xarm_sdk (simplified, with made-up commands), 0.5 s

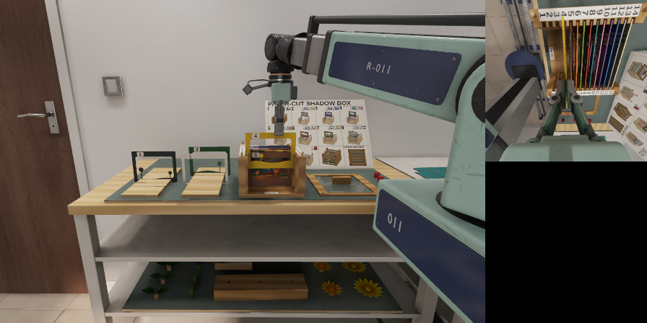R 255 -501 998, 0 0 -100, -3 -100 0, 1. Base. Camera 371 268 1108, -1 -97 -25, -100 1 -1
arm.set_servo_cartesian([254.9, -501.3, 997.8, -179.8, 0.1, -1.8])
arm.set_gripper_position(9)
base.move(0.0, 0.0, 0.0)

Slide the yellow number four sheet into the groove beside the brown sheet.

arm.set_servo_cartesian([255.0, -501.4, 946.1, -179.9, 0.0, -1.8])
arm.set_gripper_position(142)
base.move(-0.2, 0.0, 0.0)
